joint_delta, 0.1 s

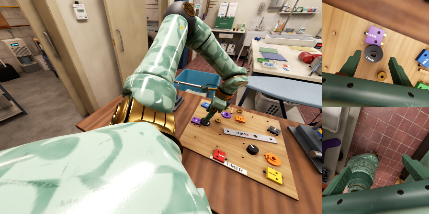R joints 115 60 -95 114 -118 116 -165, 444 -281 175, 0 0 -100, 0 -100 0, 110. L joints -20 126 -4 104 -88 74 145, 383 504 74, -20 14 -97, 50 87 2, 60. Torso joints 288. Base. Head 83 38. Camera 96 86 476, 9 78 -62, 99 -12 0

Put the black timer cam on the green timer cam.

L495497501499498495502500 E500500
